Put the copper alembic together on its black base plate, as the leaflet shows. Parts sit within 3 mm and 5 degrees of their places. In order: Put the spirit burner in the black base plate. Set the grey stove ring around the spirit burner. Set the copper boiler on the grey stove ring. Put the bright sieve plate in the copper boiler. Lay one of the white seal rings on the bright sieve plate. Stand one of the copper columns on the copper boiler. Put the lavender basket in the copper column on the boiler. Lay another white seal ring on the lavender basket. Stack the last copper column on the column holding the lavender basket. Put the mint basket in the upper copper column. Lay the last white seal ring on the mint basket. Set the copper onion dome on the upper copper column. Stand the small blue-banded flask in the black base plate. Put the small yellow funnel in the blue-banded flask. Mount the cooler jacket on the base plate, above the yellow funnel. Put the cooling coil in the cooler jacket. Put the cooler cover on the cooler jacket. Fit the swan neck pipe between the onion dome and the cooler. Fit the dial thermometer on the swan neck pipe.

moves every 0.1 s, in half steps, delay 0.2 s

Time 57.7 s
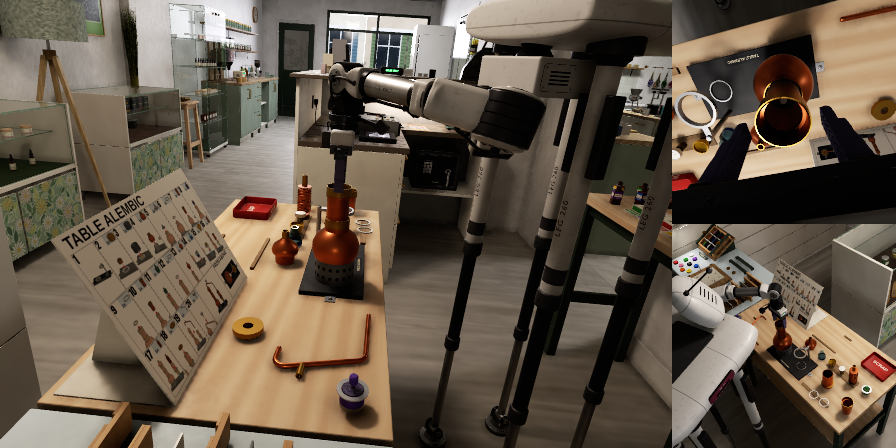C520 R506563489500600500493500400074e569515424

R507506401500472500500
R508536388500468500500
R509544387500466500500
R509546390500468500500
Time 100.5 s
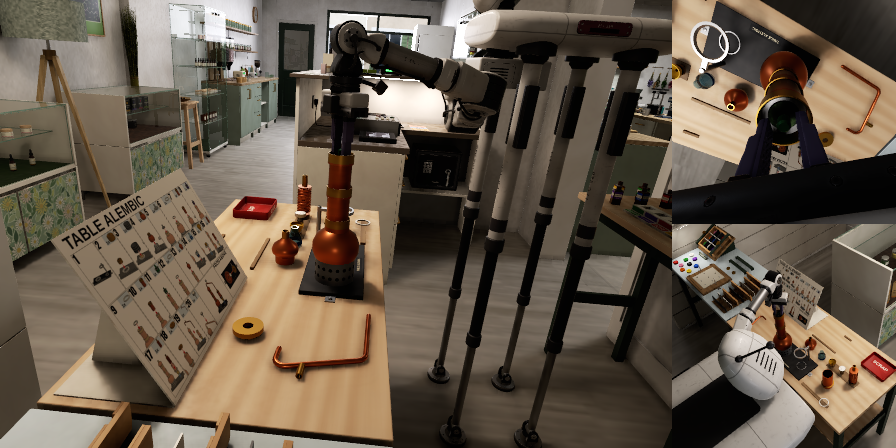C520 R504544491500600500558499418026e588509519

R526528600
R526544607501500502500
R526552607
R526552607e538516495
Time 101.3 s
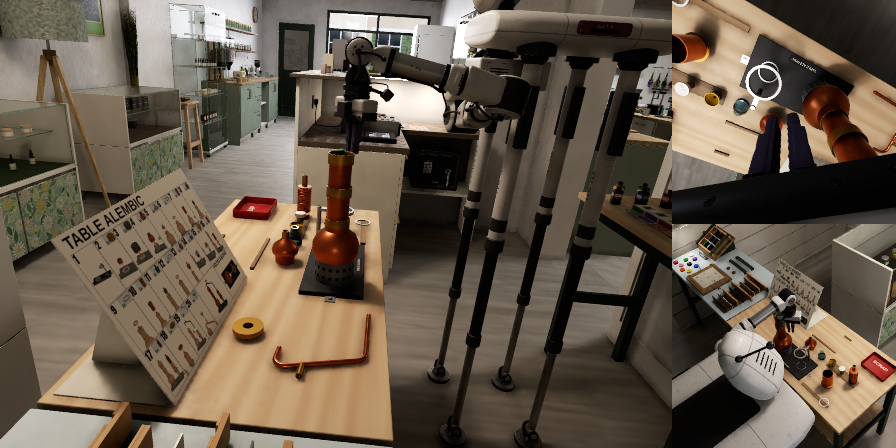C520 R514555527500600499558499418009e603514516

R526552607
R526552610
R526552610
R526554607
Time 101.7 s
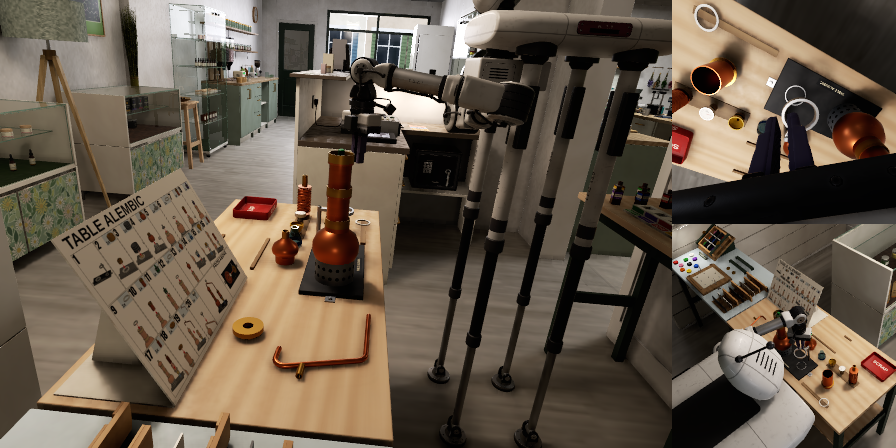C520 R519565548500600499558499418009e603517515

R525554606
R524558604
R523566597
R522578588
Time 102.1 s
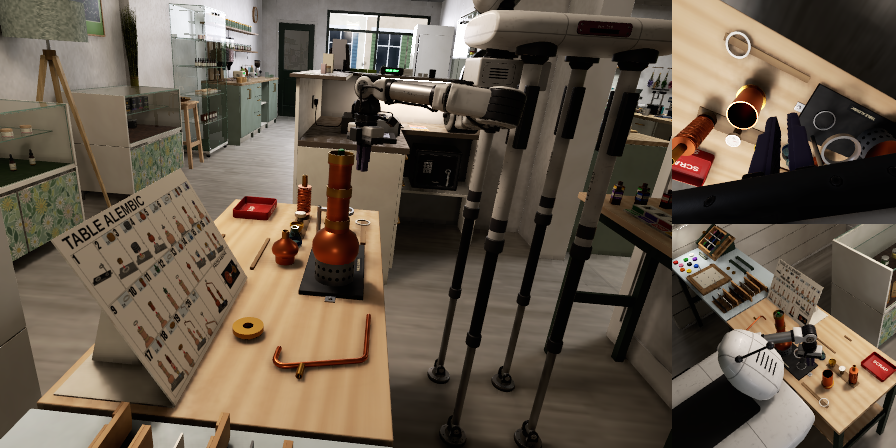C520 R525576570500600499558499418009e596520515

R518590576
R514600564
R510608545
R507608530
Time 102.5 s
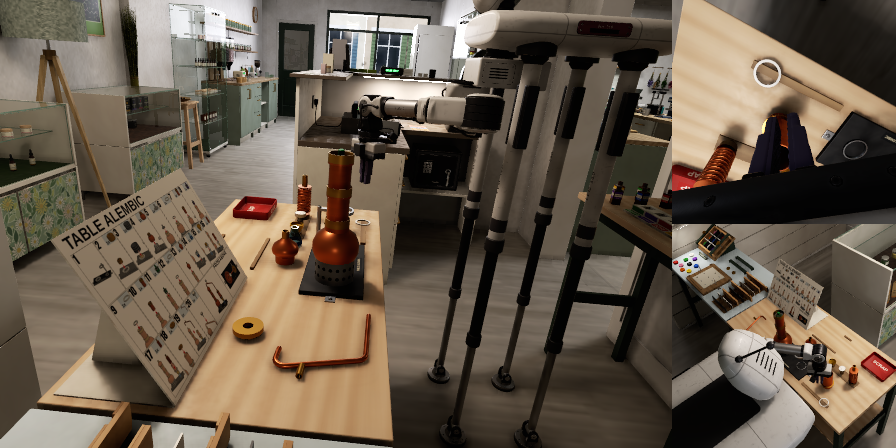C520 R529593586500600499558499418009e584526516

R503590515501500502500
R499564506
R498532501
R500512500
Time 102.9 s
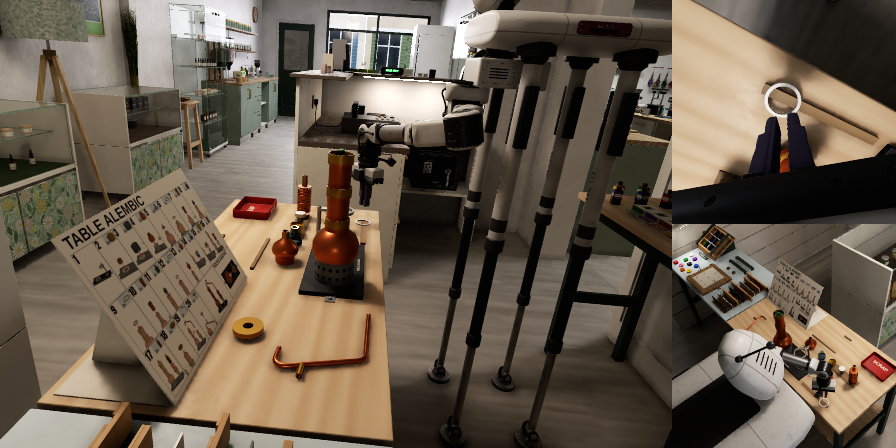C520 R531614592500600499558500418009e579536517

hold
hold
hold
R500510500
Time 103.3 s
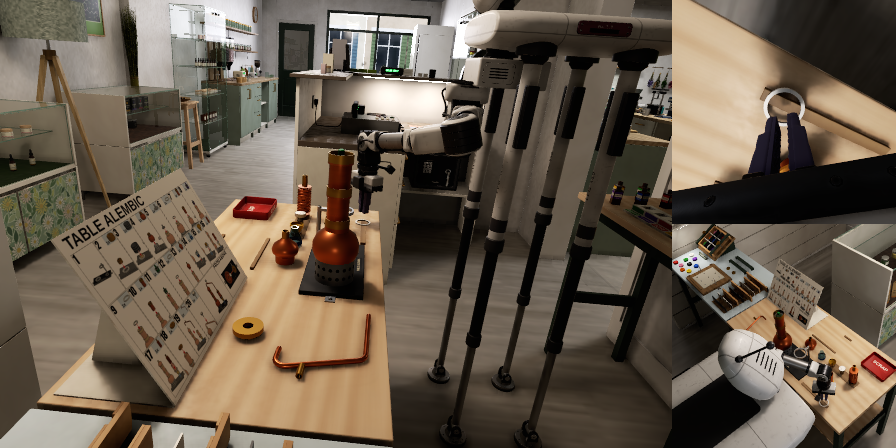C520 R531615592500600499558500418009e579536518

R500522500
R500534500e500524500
R499538498e501530502
R500534497e501522502
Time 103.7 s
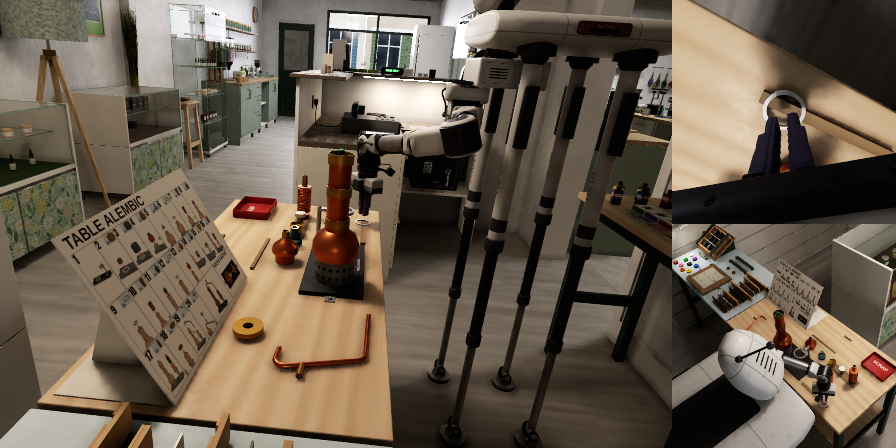C520 R531620592500600499558500418009e579539518

R500526500500500500512e500514500
R500514500
R500506500
hold
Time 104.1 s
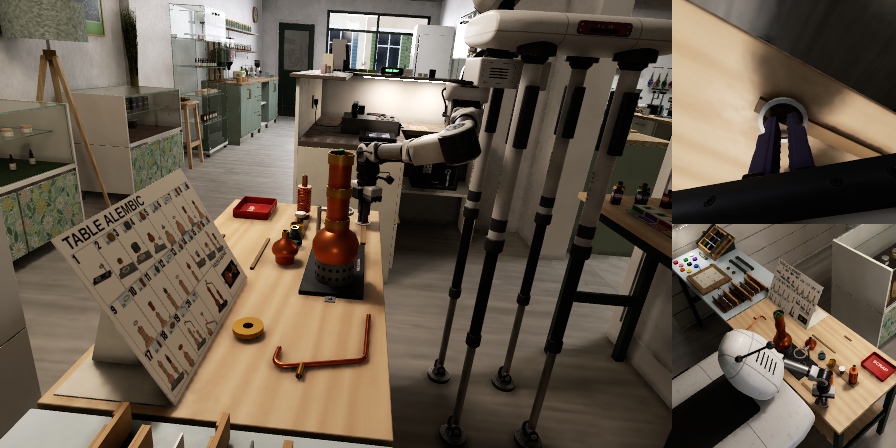C520 R531625592500600499558500418009e578543518

hold
hold
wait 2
R500478500
R499454496
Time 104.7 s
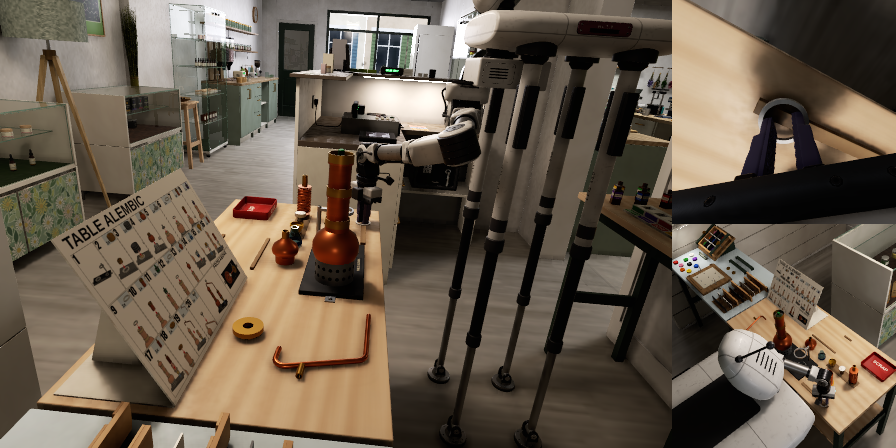C520 R531625592500600499558500418018e578543518

R495426484
R492410469e535446487
R487408448
R484416430
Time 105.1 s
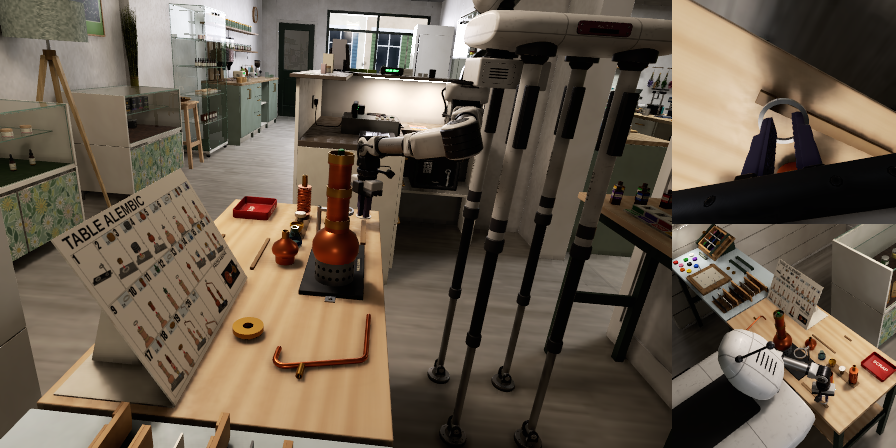C520 R530614590500600499558500418018e582534517

R482424417
R480428411
R479430409
R477432410e547474500
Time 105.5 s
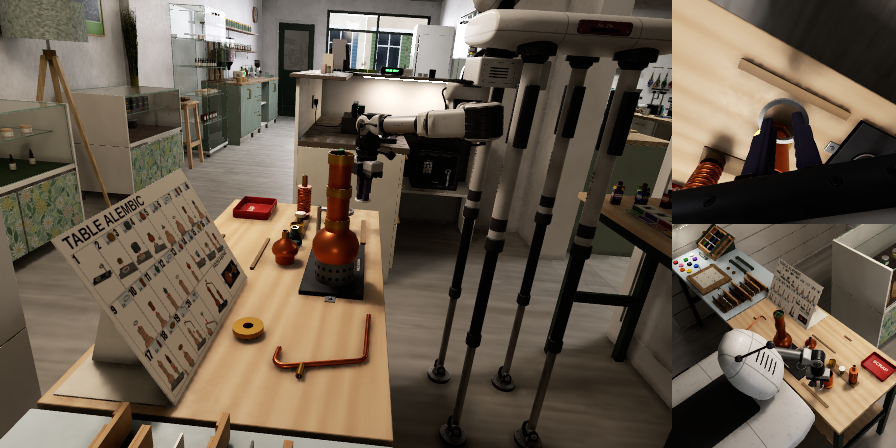C520 R527597576500600500558500418018e595524515

R478432412
R480432411
R480430411
R480430411499500498500
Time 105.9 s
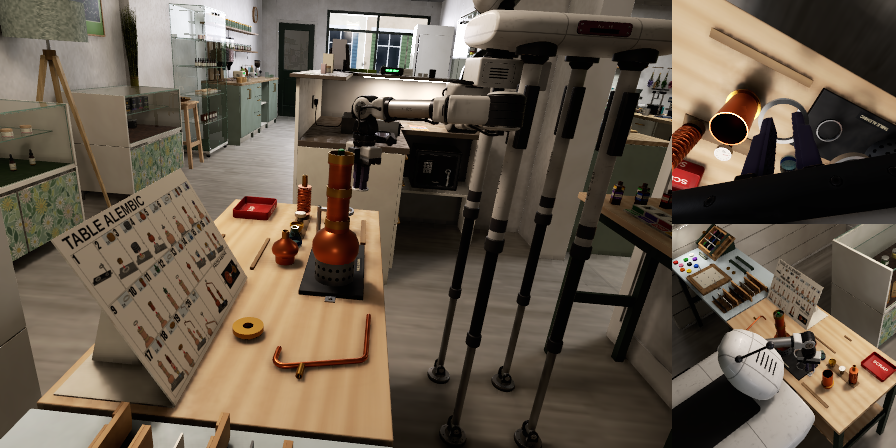C520 R522583558500600500558500418018e603519515

R478432412
R477432410
R479432409
R480430411
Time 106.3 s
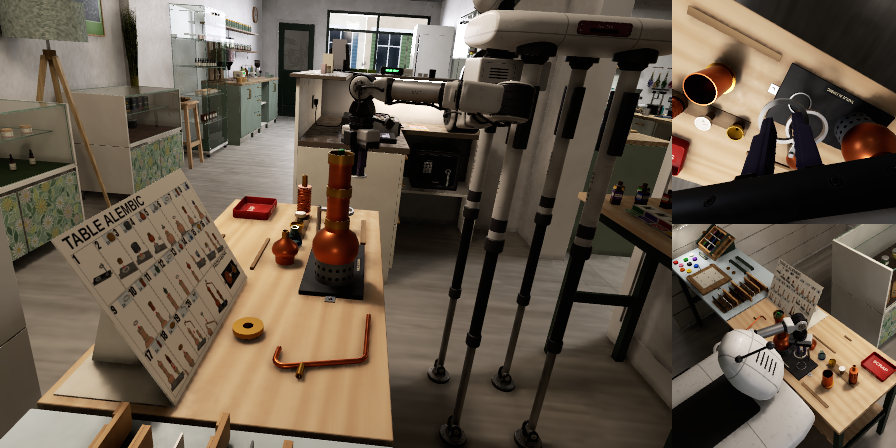C520 R517569540500600500558500418018e605514516

R478432412
R478432412
R478432412
R480432411
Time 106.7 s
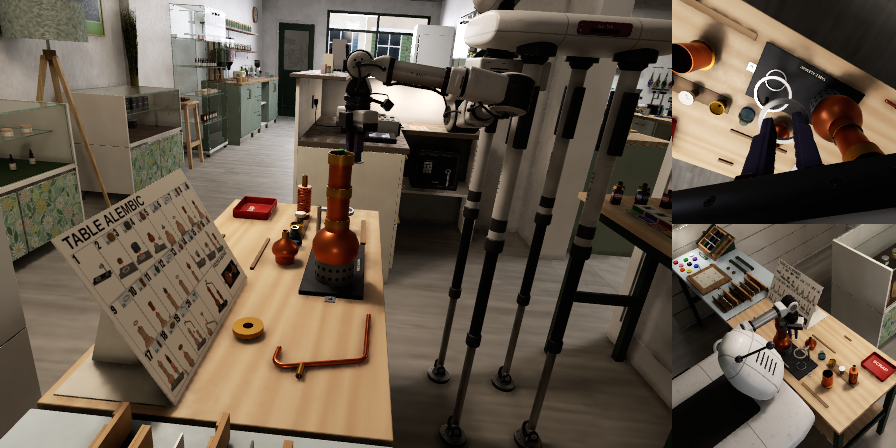C520 R513555523500600500557500418018e602509517

R478430412
R478434412
R477450410
R480472415
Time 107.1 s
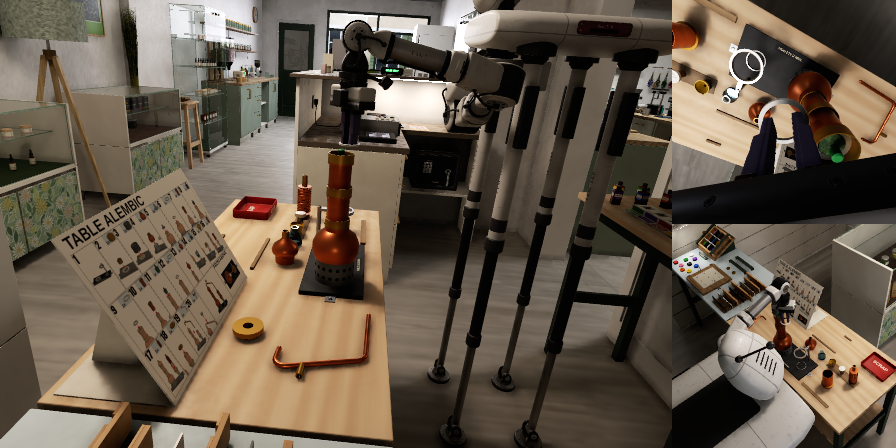C520 R508541505500600500557500418018e594504519

R486504443
R493528473
R497530492
hold
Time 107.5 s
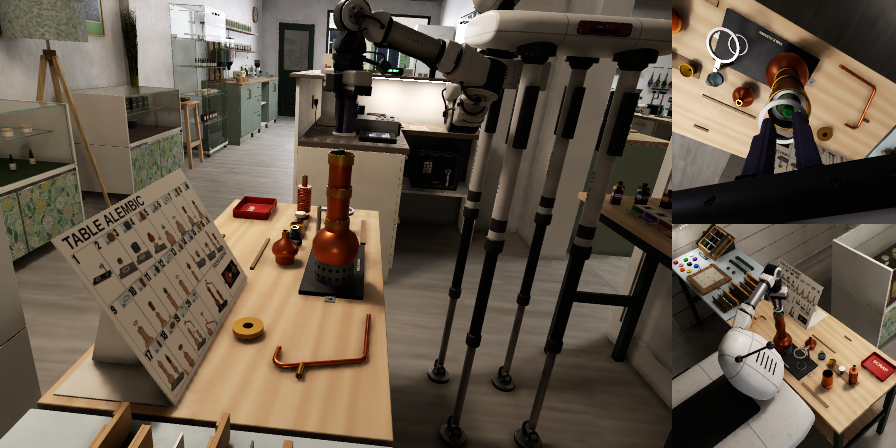C520 R505537491500600500557500418018e587505520

hold
hold
R500508500
R499516498
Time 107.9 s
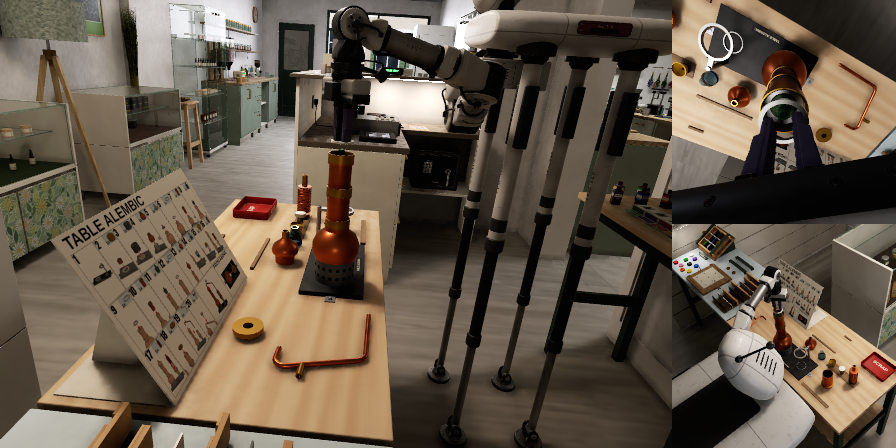C520 R504540490500600500558500418018e587506520

R499524498
R499524498
R500528500
R500530500
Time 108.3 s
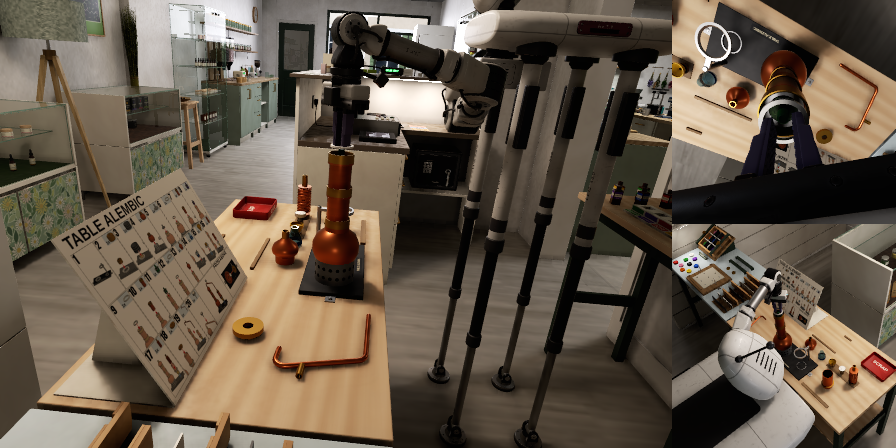C520 R504544490500600500558500418018e588507519

R500528500
R500522500
R500514500
hold
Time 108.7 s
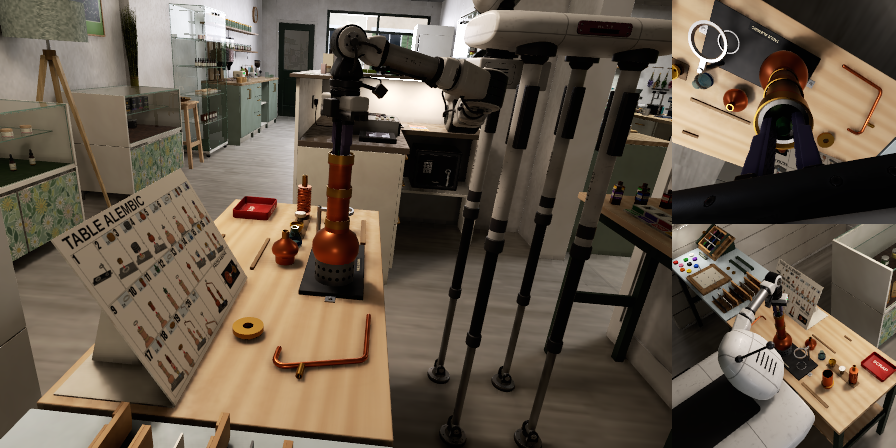C520 R504550490500600500558500418018e589510518

hold
R500500500500500500497
hold
hold
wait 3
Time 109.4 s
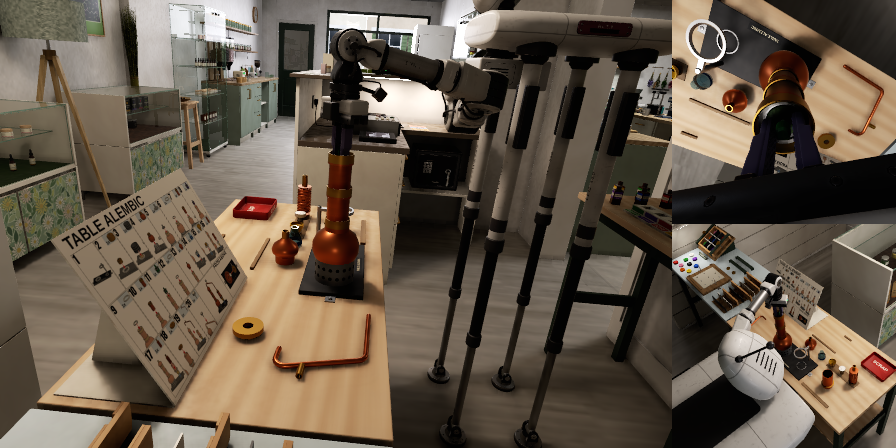C520 R504550490500600500558500418016e589510518

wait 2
R500480500
R500460503500500500525
R485440513
R467438526
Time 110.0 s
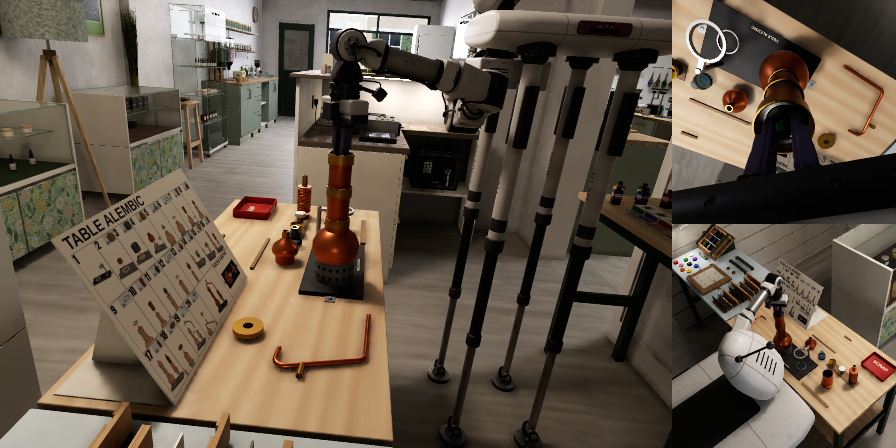C520 R504548490500600500558500418015e589509519

R441464545
R425500557
R415526564
R414534565
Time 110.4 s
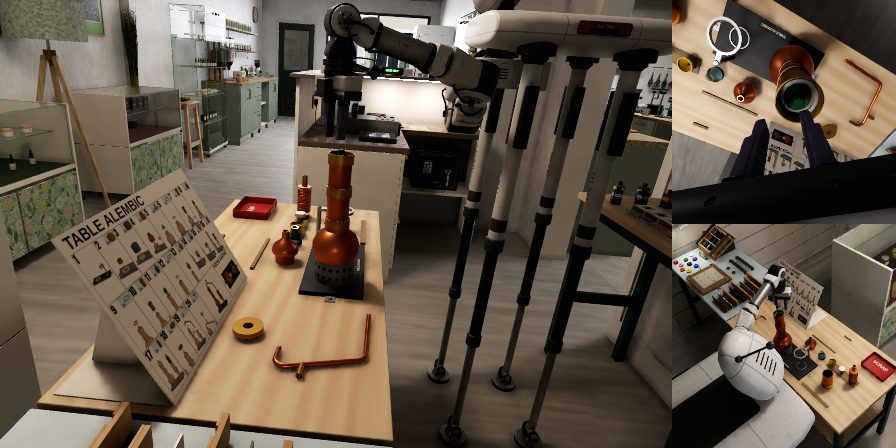C520 R497539497500600500558500418040e579505522

R420546560
R430560553
R446582542
R461596531
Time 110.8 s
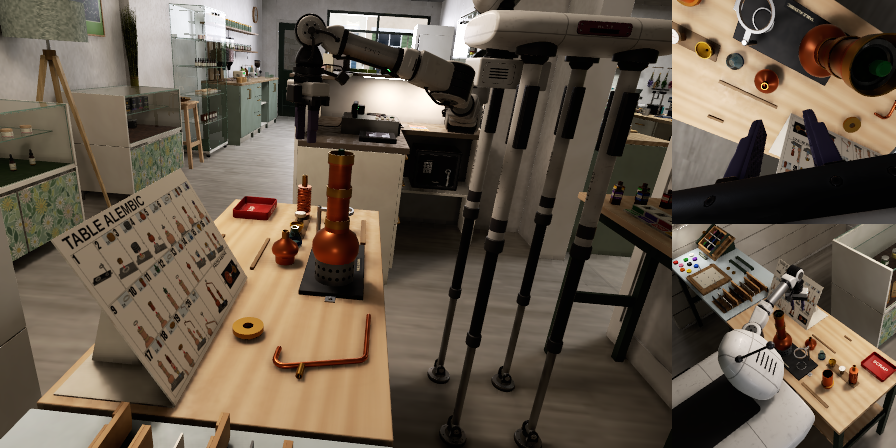C520 R480546509500600499558500418040e566509526

R477606516
R489608508
R498610501
R500610500
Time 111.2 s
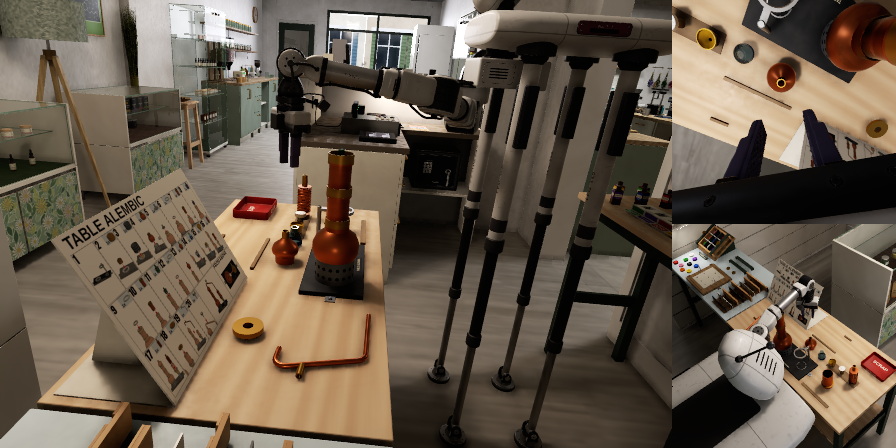C520 R473566515500600499558499418040e563519525

R500608500
R500602500
R500582500
R500558500
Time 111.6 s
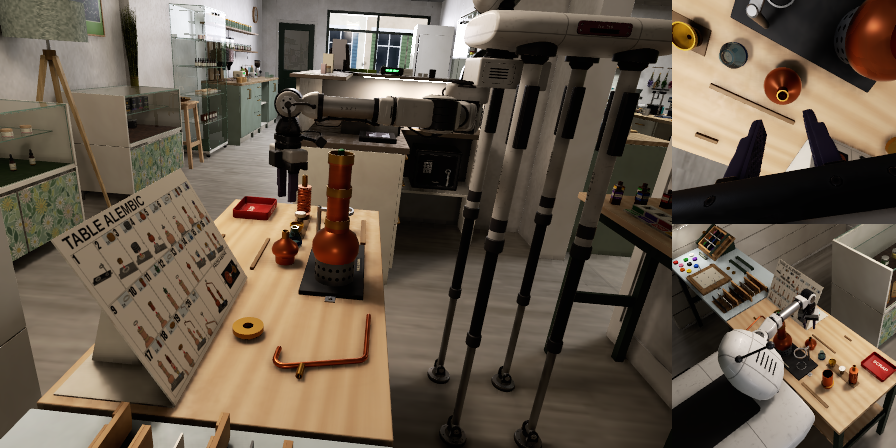C520 R473588515500600500558500418040e564529523

R500528500
hold
hold
hold
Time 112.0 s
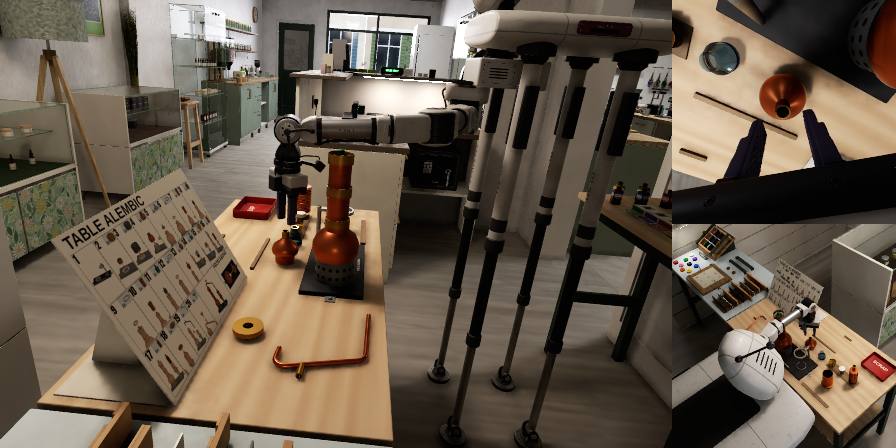C520 R473598515500600500558500418040e564533523

R500500500
R500502500
R498512501
R498524501
R498538501
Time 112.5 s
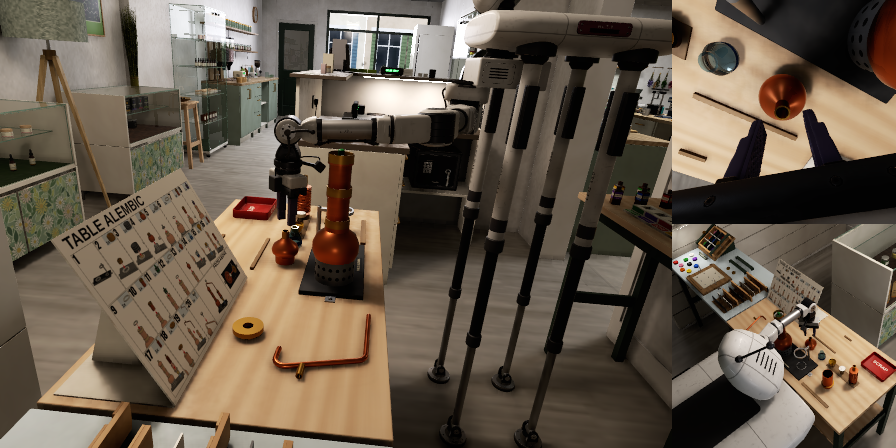C520 R473599515500600499558500418040e564534523

R498542501
R498538501
R498528501
R500518500
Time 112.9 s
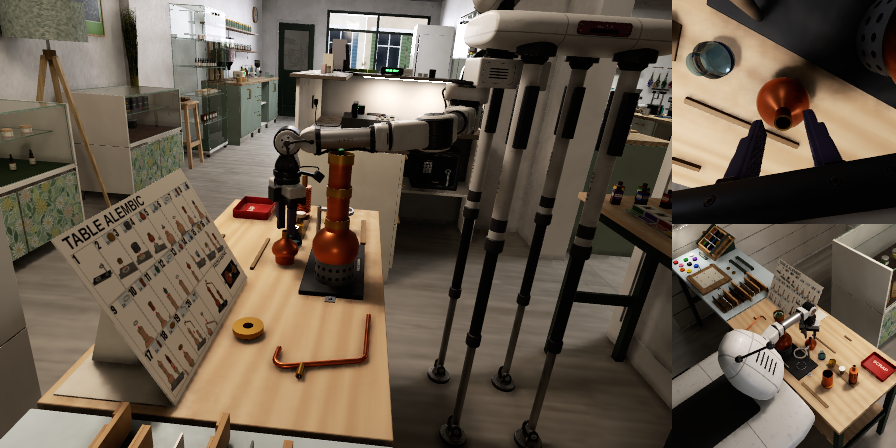C520 R473606515500600499558500418040e563537524

hold
hold
R500498500500500500471
hold
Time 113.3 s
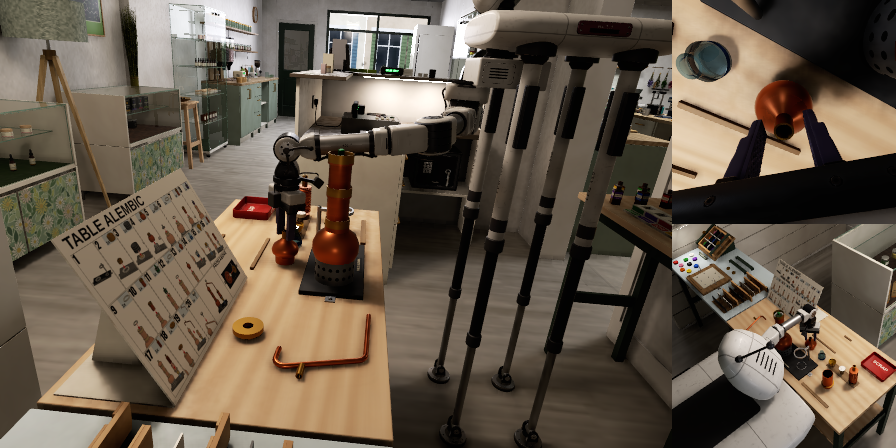C520 R473608515500600499558500418040e563539524

R499500498
hold
hold
hold
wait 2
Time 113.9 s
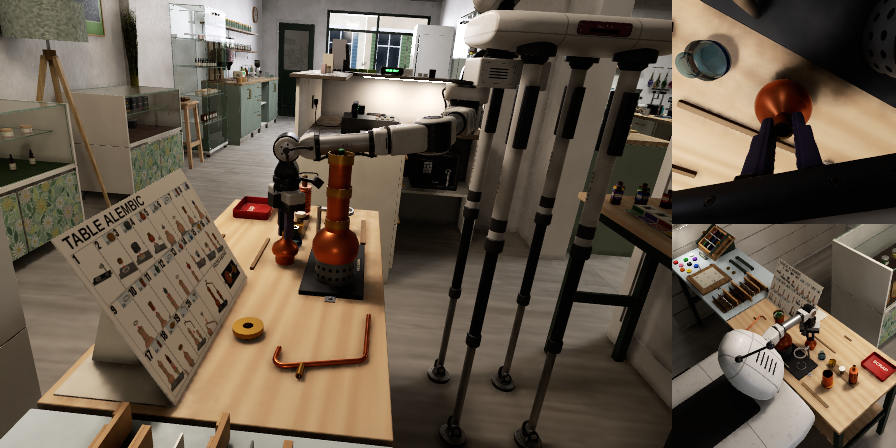C520 R473608515500600499558500418018e563539524

hold
R500500500500500500490
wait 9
R501478502
R502452506
R508422524500504500500
R512410548500510500500
R521416574500514500500
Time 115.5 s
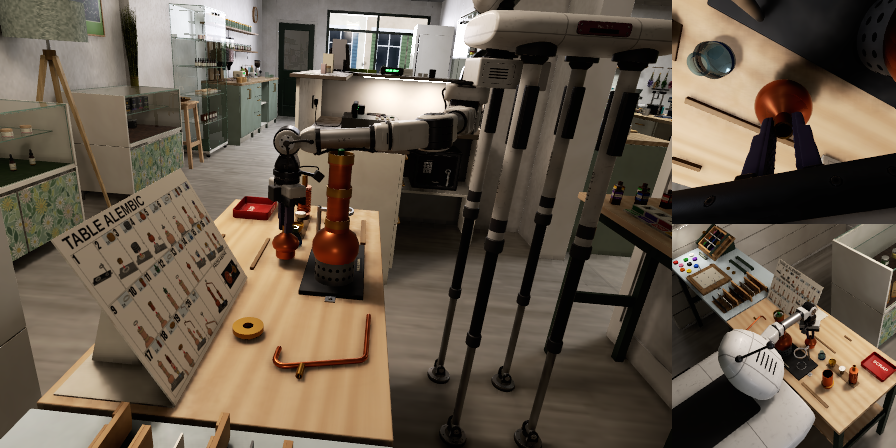C520 R473601517500600499557500418018e564534523

R528434593500518500500
R530450606502520499500
R530456609502520499500
R531458611502520499500
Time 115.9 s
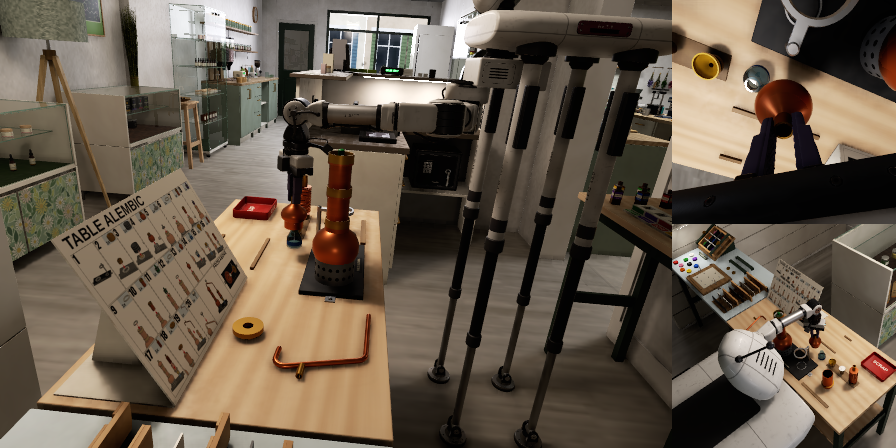C520 R479586534500600499547499412018e569526521

R533458610500520500500
R533456610500520500500
R531456611502522499500
R530456609502522499500
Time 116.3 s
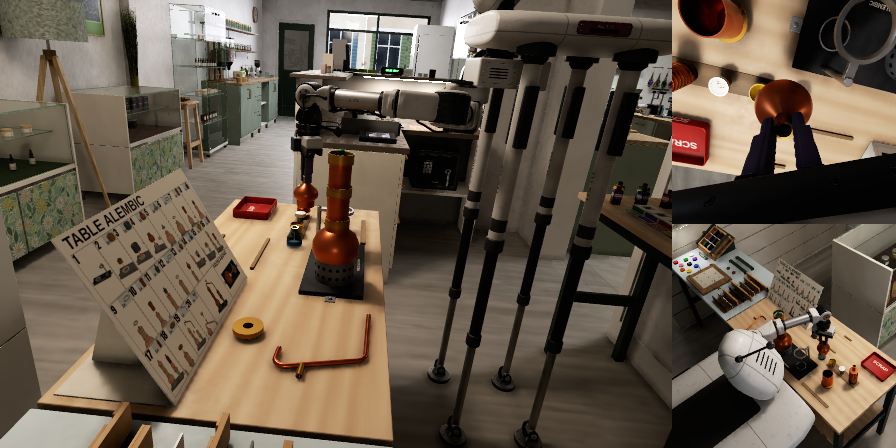C520 R485578555500600499535499406018e570521522

R531456611502520499500
R531456611500520500500
R532458608500520500500
R532458608502522499500
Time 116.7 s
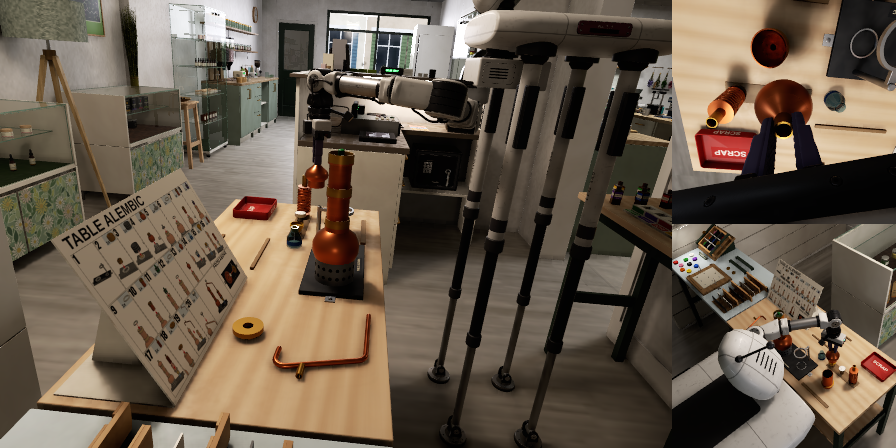C520 R492569577500600499521499402018e566515524

R530460602502520499500
R524466584502516499500
R516476560500510500500
R510488530500506500500
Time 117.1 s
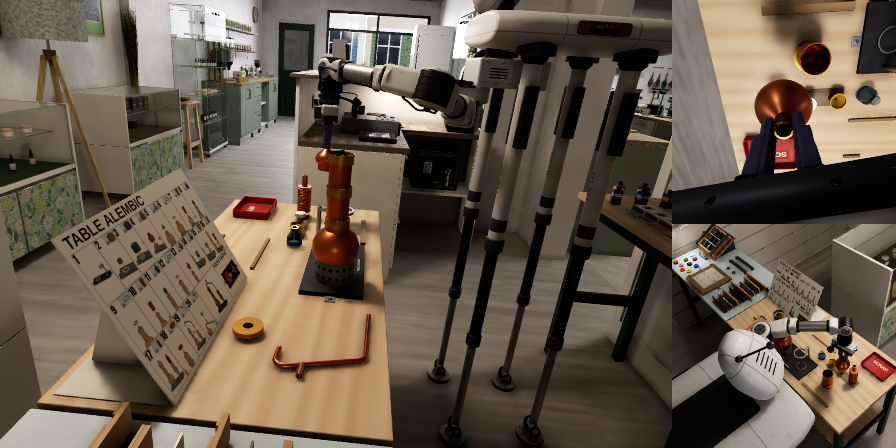C520 R498562597500600499507499400018e559510530

R504496512
hold
hold
hold
B500500503
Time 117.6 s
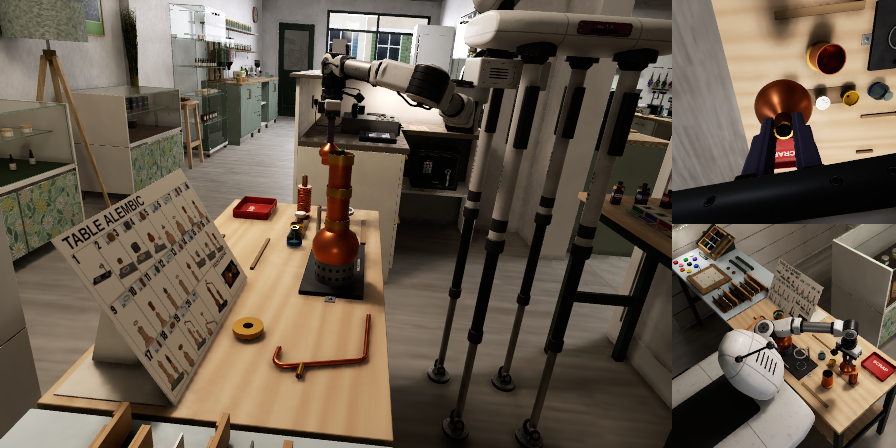C520 R499560601500600499505499400018e557509531

B500500510
B500500521
B500500533
B500500545
B501500555
